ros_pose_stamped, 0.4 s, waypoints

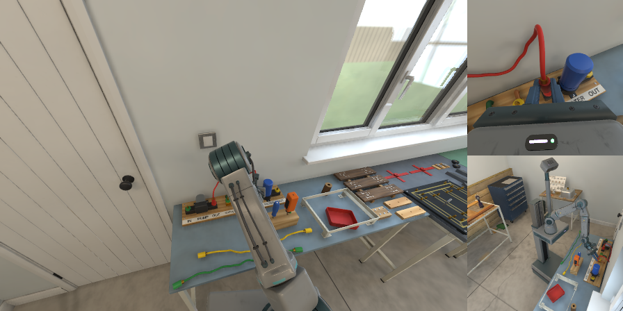R 656 -8 136, 79 -18 -58, -18 -98 6, 20. Base. Camera 11 146 844, 81 -4 -59, -5 -100 0
pose: {position: {x: 0.6558, y: -0.0079, z: 0.1358}, orientation: {x: 0.886, y: -0.068, z: 0.454, w: 0.069}}
gripper: {position: 0.0203}
base: {forward: 0.0000, left: 0.0000, turn_left: 0.000}

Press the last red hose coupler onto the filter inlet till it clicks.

pose: {position: {x: 0.6713, y: -0.0183, z: 0.1174}, orientation: {x: 0.867, y: -0.113, z: 0.482, w: 0.063}}
gripper: {position: 0.0000}
base: {forward: 0.0005, left: 0.0000, turn_left: -0.001}
